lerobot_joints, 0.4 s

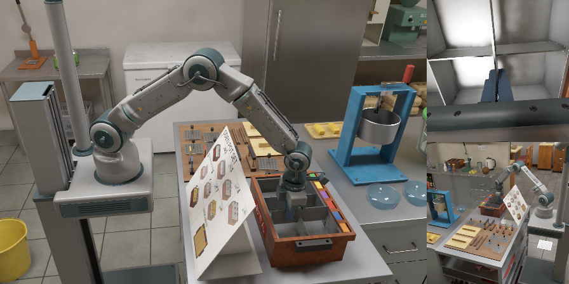R joints 22 47 -4 88 4 45 -27, 586 -242 97, 0 0 -100, -1 -100 0, 2. Torso joints 605. Base. Camera 228 -1004 859, 13 84 -52, 99 -15 1
{"j1.pos": 22.3, "j2.pos": 46.6, "j3.pos": -3.6, "j4.pos": 87.9, "j5.pos": 3.9, "j6.pos": 45.5, "j7.pos": -26.8, "grip.pos": 2, "t1.pos": 604.7, "forward.pos": 0.0, "left.pos": 0.0, "turn_left.pos": 0.0}

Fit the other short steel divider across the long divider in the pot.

{"j1.pos": 22.4, "j2.pos": 47.6, "j3.pos": -3.5, "j4.pos": 88.0, "j5.pos": 4.0, "j6.pos": 44.2, "j7.pos": -26.8, "grip.pos": 0, "t1.pos": 604.8, "forward.pos": 0.1, "left.pos": 0.0, "turn_left.pos": 0.0}
